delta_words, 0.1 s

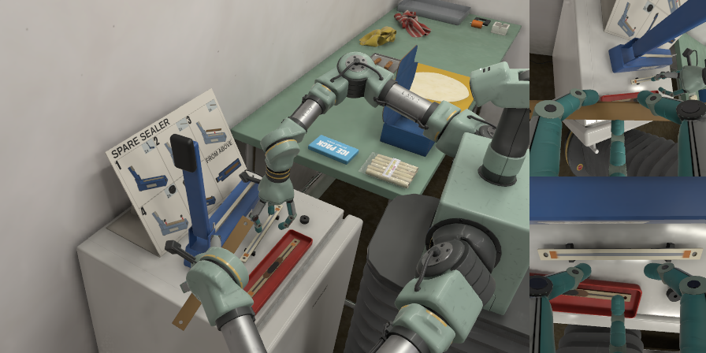R 77 903 1023, 0 100 0, 81 0 58, 59, tips 0 -45 146, 39 23 147, -20 12 147. L -56 765 711, -8 70 71, 0 -71 70, 46, tips 0 36 146, 31 -17 147, -19 -11 150. Base. Camera 968, 4 59 80, 100 -6 0

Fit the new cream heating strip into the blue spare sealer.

R left 5 down 4 away 3 tipaway 0 open 1t500500500i500500500m500500500 L right 0 tipaway 0 close 15t500498500i496499499m508505497 B500500500
